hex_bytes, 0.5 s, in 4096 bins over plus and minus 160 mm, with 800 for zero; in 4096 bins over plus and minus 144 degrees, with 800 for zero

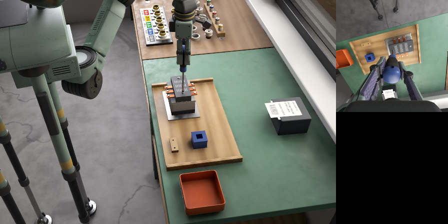R 43 738 1045, 0 100 0, 9 0 100, 31. Base. Camera 1012, -1 69 72, 100 1 0

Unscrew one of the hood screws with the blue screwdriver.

7F882E7FE8017FE46CD1D800800800
